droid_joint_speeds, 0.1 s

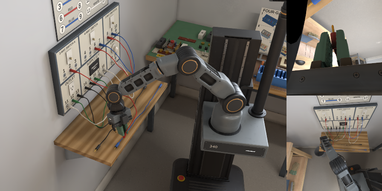R joints 73 40 82 16 68 -129, 250 -469 98, 20 23 -95, -74 67 0, 11. Torso joints 466. Base. Camera 1388 -236 1213, -78 -10 -62, -15 99 3

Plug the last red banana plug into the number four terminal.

[0.10, 0.11, -0.19, 0.51, 0.13, 0.20, 1.00, 0.000, 0.000, 0.000, 0.00]
